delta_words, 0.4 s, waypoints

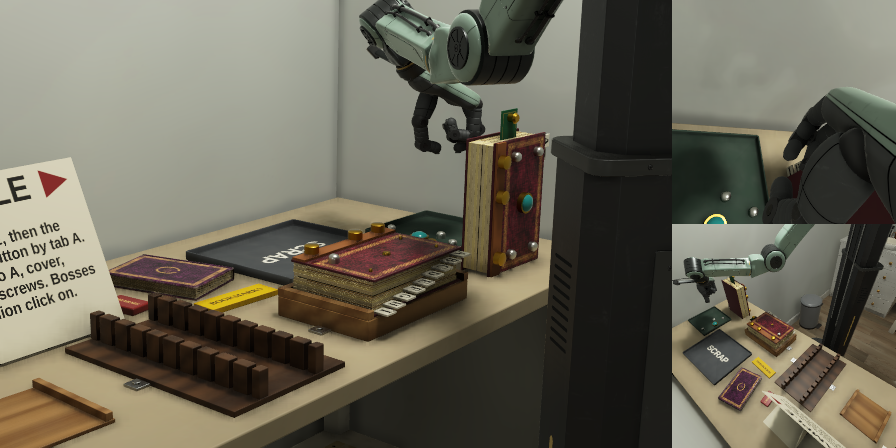R 198 377 1897, 0 100 0, 97 0 26, 11, tips 22 35 128, 23 78 131, 8 52 90, -13 48 80. Base. Camera 535, 0 26 97, 100 -1 0

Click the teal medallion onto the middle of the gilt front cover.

R down 97 near 1 tipaway 0 open 1t500499500i500500500m500500499r500500500
